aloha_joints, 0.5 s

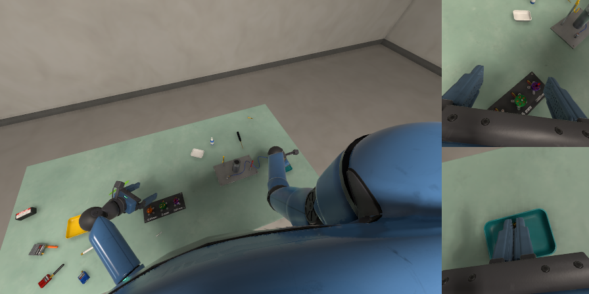R joints 34 15 55 -35 -55 -106, 420 -572 25, -1 -56 -83, -100 2 0, 6. L joints 25 -10 111 46 -85 109, 453 212 201, 49 -56 -67, -76 -65 0, 94. Torso joints 830. Base. Camera 97 -24 944, 52 -19 -83, -34 -94 0
[0.429, -0.180, 1.929, 0.797, -1.484, 1.894, 1.00, 0.591, 0.256, 0.966, -0.617, -0.968, -1.850, 0.06, 0.830, 0.000, 0.000, 0.000]

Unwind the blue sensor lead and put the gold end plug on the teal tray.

[0.430, -0.180, 1.929, 0.797, -1.484, 1.894, 1.00, 0.586, 0.256, 0.963, -0.627, -0.968, -1.839, 0.19, 0.830, 0.000, 0.000, 0.000]
